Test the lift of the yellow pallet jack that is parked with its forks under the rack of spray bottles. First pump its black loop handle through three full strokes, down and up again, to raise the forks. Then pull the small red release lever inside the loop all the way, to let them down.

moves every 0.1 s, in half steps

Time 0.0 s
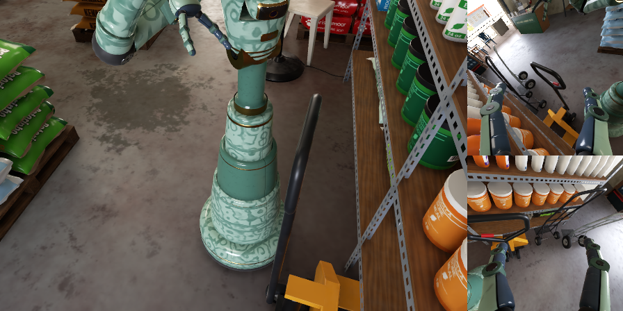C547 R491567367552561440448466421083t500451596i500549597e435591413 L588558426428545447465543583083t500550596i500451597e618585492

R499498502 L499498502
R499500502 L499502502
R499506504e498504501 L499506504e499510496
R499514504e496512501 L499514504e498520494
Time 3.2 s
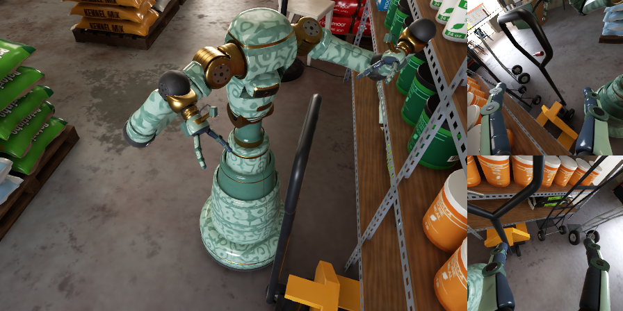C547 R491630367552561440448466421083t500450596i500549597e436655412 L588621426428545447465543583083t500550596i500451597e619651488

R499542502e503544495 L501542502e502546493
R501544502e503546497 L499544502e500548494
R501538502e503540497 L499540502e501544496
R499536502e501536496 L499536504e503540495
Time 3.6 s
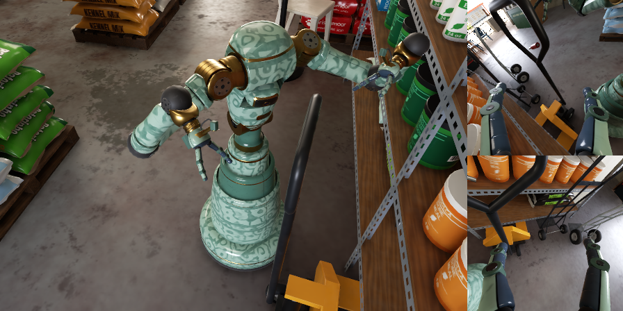C547 R491641367552561440448466421083t500450596i500549597e436665411 L588632426428545447465543583083t500550596i500451597e619661487

R499538504e501540496 L499538504e503542495
R499540504e503542495 L499540502e502546493
R499538502e503540495 L501538502e502544491
R499530502e502534493 L499532502e503538491
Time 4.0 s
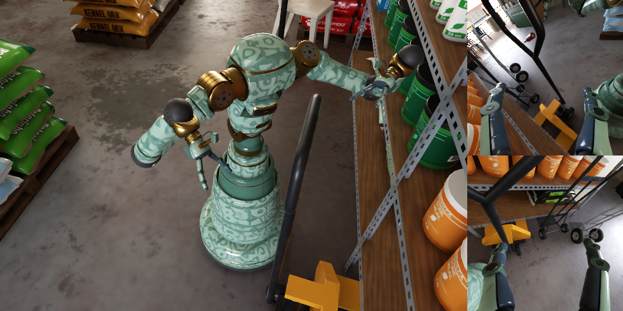C547 R491650367552561440448466421083t500450596i500549597e437674411 L588640426428545447465543583083t500550596i500451597e620671486

R499522502e500526492 L499524502e505532490
R499516502e499518496 L499516504e502522491
R499510504e499510498 L499508504e500514494
hold
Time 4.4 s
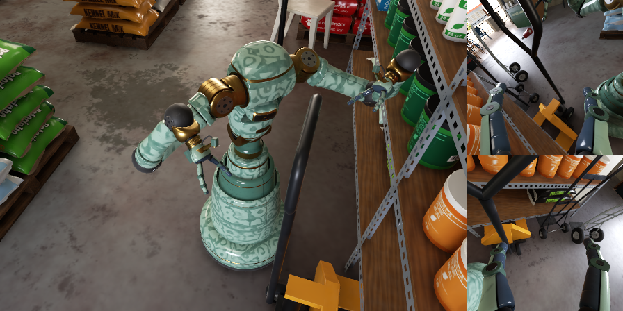C547 R491653367552561440448466421083t500450596i500549597e437678410 L587643426428545447465543583083t500550596i500451597e621676484

hold
hold
hold
R505504509511496495500t500505500i500492500
R511510517524490489500t500512500i500488500
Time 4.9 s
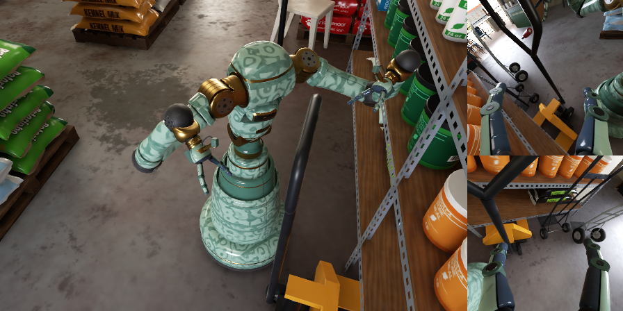C547 R491653368553562442449469420083t500451597i500548597e437678409 L588643426428545447465543583083t500550596i500451597e621676484

R519516528538484480500i500489500
R525520536549480475500t500510499i500491499
R529522541555478473500t500506500i500496500
R529522541558476472500t500502500i500499500
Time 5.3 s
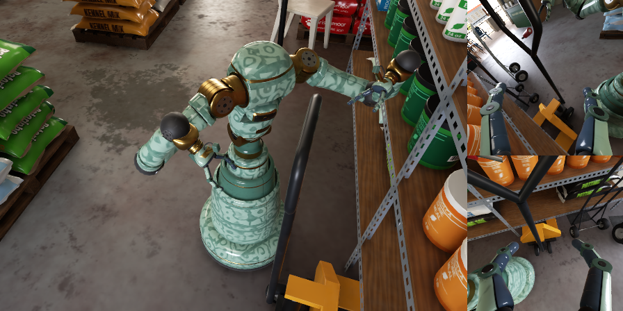C547 R496657374568566468457501410061t500464596i500536597e438681409 L588643426428545447465543583083t500550596i500451597e621676484

R529524541560476472500t500505501i500485499
R529524541560476472500t500498500i500498500
R528524540558474472500t500501500i500497500
R528526538559474474500i500506500
